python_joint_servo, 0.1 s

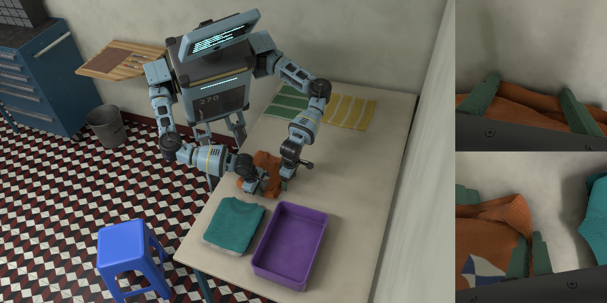R joints 102 11 -92 71 -96 66 -161, 563 22 810, 4 27 -96, 66 -73 -18, 6. L joints 104 31 -97 84 -95 76 95, 539 163 794, -5 -3 -100, 65 -76 -1, 82. Torso joints 414. Base. Camera 1556 -263 2118, -70 12 -70, 30 94 -13
right.servo_j([1.778, 0.189, -1.611, 1.236, -1.668, 1.154, -2.813])
right.gripper.move(0.006)
left.servo_j([1.816, 0.535, -1.696, 1.464, -1.663, 1.328, 1.651])
left.gripper.move(0.082)
torso.move(0.414)
base.move(0.000, 0.000, 0.000)

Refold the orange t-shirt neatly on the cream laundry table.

right.servo_j([1.760, 0.189, -1.580, 1.178, -1.609, 1.158, -2.898])
left.servo_j([1.812, 0.538, -1.697, 1.466, -1.668, 1.318, 1.651])
